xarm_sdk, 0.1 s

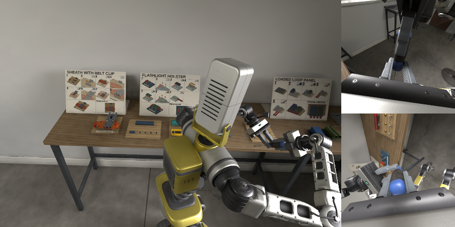R 435 -19 195, -12 69 -71, 11 -70 -70, 29. L 430 10 173, 31 -81 -49, -95 -28 -12, 26. Base. Camera -328 -522 916, 29 74 -60, 94 -34 4
right.set_servo_cartesian([435.0, -19.4, 195.4, -135.3, 0.1, 9.3])
right.set_gripper_position(223)
left.set_servo_cartesian([430.0, 10.1, 173.5, -165.8, -59.5, -85.7])
left.set_gripper_position(198)
base.move(0.0, 0.0, 0.0)

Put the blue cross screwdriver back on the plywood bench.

right.set_servo_cartesian([433.6, -21.0, 196.3, -135.0, -0.1, 9.1])
right.set_gripper_position(156)
left.set_servo_cartesian([427.9, 9.3, 174.5, -165.6, -59.7, -86.0])
left.set_gripper_position(129)
base.move(-1.4, 0.0, -0.1)
